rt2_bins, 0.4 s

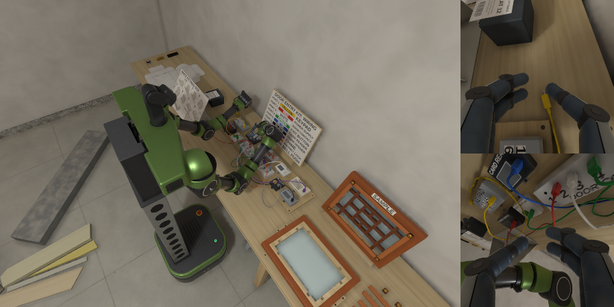R 593 97 176, -25 58 -78, -63 -71 -32, 23, tips 0 -20 146, 12 19 147, -12 19 146. L 715 452 90, -11 70 -71, 95 -13 -28, 23, tips 0 20 146, 12 -20 147, -12 -19 147. Base. Camera -105 -755 1360, 33 52 -79, 85 -53 0

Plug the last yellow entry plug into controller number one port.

0 128 121 129 128 128 128 209 128 128 128 128 128 128 128 128 128 128 127 121 128 128 128 209 128 128 128 128 128 128 128 128 128 128 128 128
